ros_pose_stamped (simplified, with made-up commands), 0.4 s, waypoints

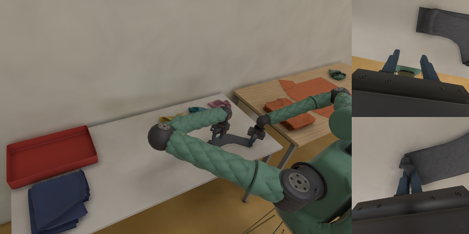R 604 -202 815, 7 7 -100, 72 68 10, 6. L 628 121 962, 0 0 -100, 2 -100 0, 50. Base. Camera -117 912 1990, 65 -41 -65, -47 -88 9
right_pose: {position: {x: 0.6044, y: -0.2025, z: 0.8152}, orientation: {x: 0.396, y: 0.917, z: 0.045, w: 0.017}}
right_gripper: {position: 0.0060}
left_pose: {position: {x: 0.6282, y: 0.1208, z: 0.9621}, orientation: {x: -1.000, y: -0.011, z: 0.000, w: 0.001}}
left_gripper: {position: 0.0496}
base: {forward: 0.0000, left: 0.0000, turn_left: 0.000}

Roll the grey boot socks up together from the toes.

right_pose: {position: {x: 0.6077, y: -0.1996, z: 0.8128}, orientation: {x: 0.400, y: 0.916, z: 0.041, w: 0.017}}
right_gripper: {position: 0.0068}
left_pose: {position: {x: 0.6281, y: 0.1207, z: 0.9622}, orientation: {x: -1.000, y: -0.011, z: 0.000, w: 0.001}}
